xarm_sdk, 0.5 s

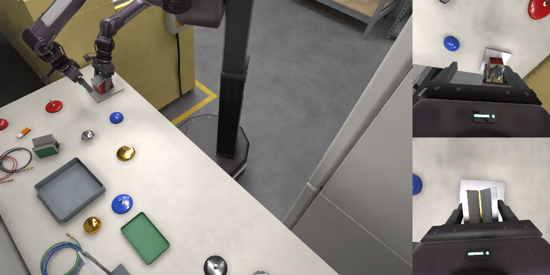R 535 135 45, 19 37 -91, 89 -46 0, 76. L 525 271 173, -14 -27 -95, 89 -46 0, 110. Base. Camera -206 1061 1028, 13 -59 -80, -97 -22 1
right.set_servo_cartesian([535.4, 135.3, 44.5, -180.0, -24.7, 62.3])
right.set_gripper_position(587)
left.set_servo_cartesian([525.3, 270.7, 172.7, -179.8, 17.6, 62.5])
left.set_gripper_position(850)
base.move(0.0, 0.0, 0.0)

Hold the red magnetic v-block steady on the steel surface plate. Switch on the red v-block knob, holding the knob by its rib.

right.set_servo_cartesian([531.9, 130.5, 44.3, -180.0, -24.5, 62.3])
left.set_servo_cartesian([524.7, 270.8, 173.5, -179.9, 17.5, 62.5])
base.move(-0.1, 0.2, 0.0)
